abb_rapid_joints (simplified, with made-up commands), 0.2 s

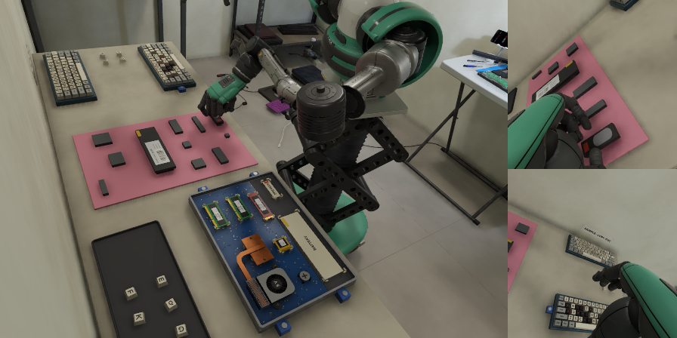R joints 108 41 -69 113 -109 99 -113, 490 -86 290, 0 0 -100, 100 0 0, 96, tips 15 -12 123, 21 106 124, 4 106 125, -13 107 122, -28 104 102. L joints 85 40 -93 123 39 -95 104, 455 86 26, 0 0 -100, -94 -34 0, 15, tips 17 -26 106, 17 -68 108, 7 -44 74, -10 -40 66, -21 -39 60. Torso joints 216. Base. Camera 568 937 620, -21 -71 -67, -98 16 14
T_ROB_R: MoveAbsJ [107.9,40.7,-69.4,113.4,-108.9,99.3,-112.7], v10, fine, tool0;
T_ROB_R: g_MoveTo 96.0;
T_ROB_R: Set_thumb [14.9,-12.0,123.1];
T_ROB_R: Set_index [21.1,105.7,124.2];
T_ROB_R: Set_middle [3.9,106.3,125.3];
T_ROB_R: Set_ring [-12.5,106.7,121.6];
T_ROB_R: Set_little [-28.1,104.4,102.2];
T_ROB_L: MoveAbsJ [85.1,40.2,-92.8,123.4,38.8,-95.1,103.8], v10, fine, tool0;
T_ROB_L: g_MoveTo 15.5;
T_ROB_L: Set_thumb [17.3,-25.6,106.1];
T_ROB_L: Set_index [17.1,-68.3,107.9];
T_ROB_L: Set_middle [6.5,-43.8,74.2];
T_ROB_L: Set_ring [-10.2,-40.3,66.1];
T_ROB_L: Set_little [-21.5,-38.9,59.8];
Set_torso [216.1];
Set_base [0.0,0.0,0.0];

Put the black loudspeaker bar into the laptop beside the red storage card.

T_ROB_R: MoveAbsJ [107.8,40.8,-69.5,113.5,-109.0,99.2,-112.6], v10, fine, tool0;
T_ROB_L: MoveAbsJ [84.6,39.9,-95.2,122.7,37.2,-93.5,105.2], v80, fine, tool0;
T_ROB_L: g_MoveTo 15.6;
T_ROB_L: Set_thumb [17.2,-25.5,106.0];
T_ROB_L: Set_index [17.2,-67.6,107.8];
T_ROB_L: Set_middle [6.5,-43.9,74.3];
T_ROB_L: Set_ring [-10.4,-40.6,66.2];
T_ROB_L: Set_little [-20.5,-39.1,59.9];
Set_torso [217.2];
